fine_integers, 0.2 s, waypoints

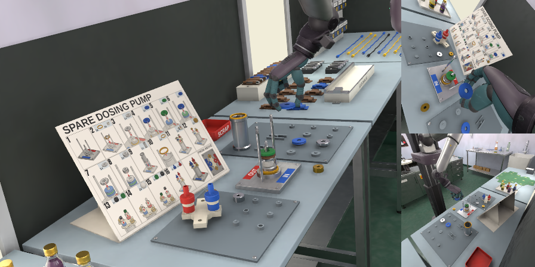R 449 -73 988, 3 -2 -100, 81 58 1, 37, tips 15 20 124, 24 72 125, 6 72 125, -10 43 56, -22 42 51. Base. Camera -13 1119 1369, 50 -80 -32, -86 -49 -13
44894,-7285,98805,14198,27647,-151,3730,1468,2007,12445,2402,7236,12542,645,7237,12514,-982,4298,5576,-2177,4168,5122,0,0,0

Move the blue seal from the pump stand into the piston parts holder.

42099,-12598,95943,16400,26429,-219,2229,1548,2844,12334,2354,6822,12464,641,6901,12416,-996,4240,5593,-2139,4167,5122,0,4,4
